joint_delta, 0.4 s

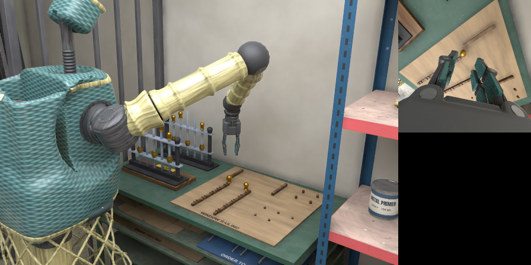R joints 121 30 40 102 -66 -54 8, 750 -162 172, -1 0 -100, 70 -71 -1, 40. Torso joints 774. Base. Camera -709 -1331 915, 69 65 -33, 69 -73 0

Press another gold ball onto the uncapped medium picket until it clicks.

R468567469508440526330500 B500500500
